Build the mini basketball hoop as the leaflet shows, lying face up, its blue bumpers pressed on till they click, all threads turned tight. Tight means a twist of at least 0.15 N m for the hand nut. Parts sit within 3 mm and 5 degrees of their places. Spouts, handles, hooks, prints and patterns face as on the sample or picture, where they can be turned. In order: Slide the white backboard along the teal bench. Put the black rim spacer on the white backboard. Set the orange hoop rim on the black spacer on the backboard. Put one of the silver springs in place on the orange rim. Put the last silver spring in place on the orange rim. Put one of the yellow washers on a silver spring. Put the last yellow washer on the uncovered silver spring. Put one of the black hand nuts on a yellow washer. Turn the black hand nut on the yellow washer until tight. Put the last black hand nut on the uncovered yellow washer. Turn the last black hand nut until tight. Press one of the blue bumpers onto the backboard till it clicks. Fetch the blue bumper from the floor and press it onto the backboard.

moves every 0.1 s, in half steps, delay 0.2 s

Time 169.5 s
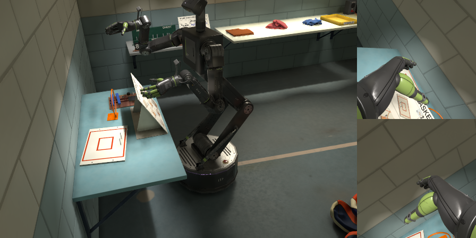C530 R391613728452527417412483545096t515488623i521606624m504606625r487607622l472604602e428666801 L441667632408515537535488593096t515512623i521394624m504394625r487393622l472396602e537717652

B530538481
B524532484
B519526487
B514518491
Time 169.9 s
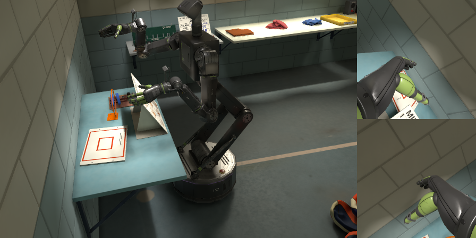C530 R384613716447527420415483550096t515488623i521606624m504606625r487607622l472604602e426666789 L429667617411515542541488591096t515512623i521394624m504394625r487393622l472396602e528717635

B508510495
hold
hold
hold
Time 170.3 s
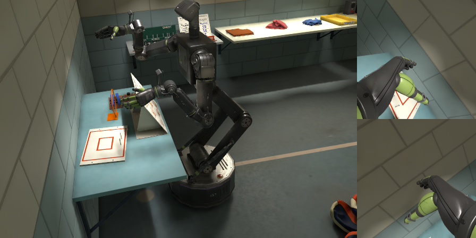C530 R380613710445527421417483553096t515488623i521606624m504606625r487607622l472604602e424666782 L423667610412515545543488589096t515512623i521394624m504394625r487393622l472396602e522717625

hold
hold
hold
R502498501
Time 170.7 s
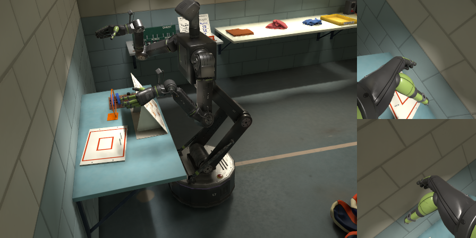C530 R381613711445527421417483553096t515488623i521606624m504606625r487607622l472604602e424666782 L423667611412515545543488589096t515512623i521394624m504394625r487393622l472396602e522717625

hold
hold
hold
L492510498491502496500
